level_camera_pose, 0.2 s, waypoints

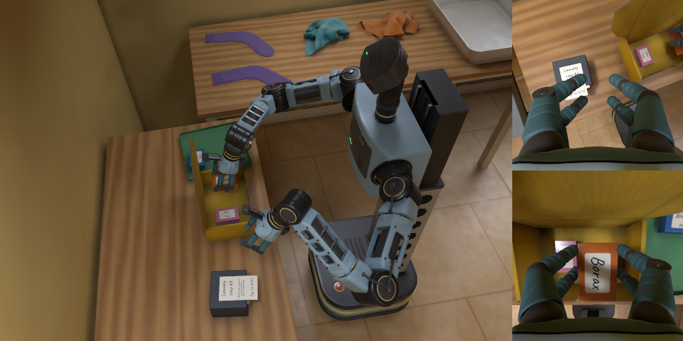R -187 1228 934, -36 93 -6, -16 0 99, 50, tips 19 -33 131, 19 34 131, -19 33 131, -19 -33 131. L -71 1100 636, -52 85 12, 22 0 98, 30, tips 19 23 131, 19 -23 131, -19 -23 131, -19 23 131. Base. Camera 1346, -4 78 62, 100 5 0
R453807484464593494484500599050t500500500i500500500m500500500r500500500 L482775409448585512522500598030t500500500i500500500m500500500r500500500 B500500500

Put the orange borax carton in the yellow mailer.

R451818483464593494484500599035t500508499i500486497m500486497r500513497 Li500500501m500500501r500500501
